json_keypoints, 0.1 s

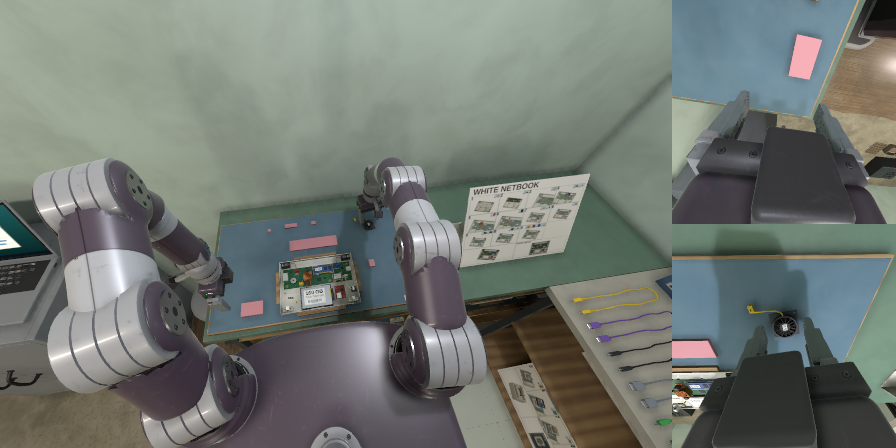R 583 -233 57, 0 0 -100, 17 -99 0, 53. L 339 263 125, 0 0 -100, -100 1 0, 94. Base. Camera 15 -11 851, 57 -9 -81, -16 -99 0
{"right": {"points": [583.7, -233.1, 176.6, 577.0, -197.6, 56.5, 589.5, -269.2, 56.7]}, "left": {"points": [338.9, 263.4, 244.7, 282.2, 263.9, 124.6, 395.9, 262.9, 124.8]}, "base": [0.0, 0.0, 0.000]}

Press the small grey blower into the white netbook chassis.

{"right": {"points": [582.8, -232.7, 172.6, 576.1, -197.2, 52.5, 588.6, -268.8, 52.7]}, "left": {"points": [338.9, 263.5, 244.8, 282.2, 263.9, 124.7, 395.9, 262.8, 124.8]}, "base": [0.1, -0.1, 0.000]}
